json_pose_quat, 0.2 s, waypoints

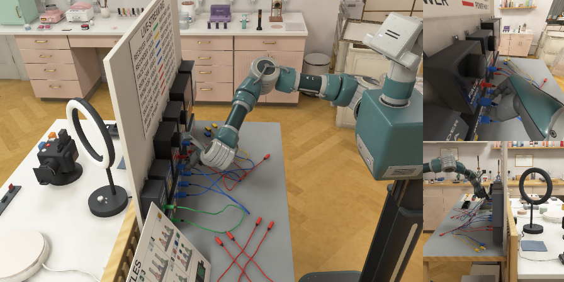R 655 -78 179, 59 -15 -79, -22 -97 2, 7, tips 15 31 125, 16 60 127, 7 45 63, -10 43 56, -22 42 51. Base. Camera 576 896 972, 0 -81 -58, -100 3 -3
{"arm": {"position": [0.655, -0.078, 0.179], "rotation": [0.044, 0.941, -0.105, 0.318], "gripper": 0.007, "thumb": [0.015, 0.031, 0.125], "index": [0.016, 0.060, 0.127], "middle": [0.007, 0.045, 0.063], "ring": [-0.010, 0.043, 0.056], "little": [-0.022, 0.042, 0.051]}, "base": [0.000, 0.000, 0.000]}

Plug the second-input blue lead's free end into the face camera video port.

{"arm": {"position": [0.659, -0.080, 0.179], "rotation": [0.043, 0.941, -0.104, 0.319], "gripper": 0.000, "thumb": [0.016, 0.046, 0.121], "index": [0.018, 0.046, 0.122], "ring": [-0.011, 0.043, 0.056]}}
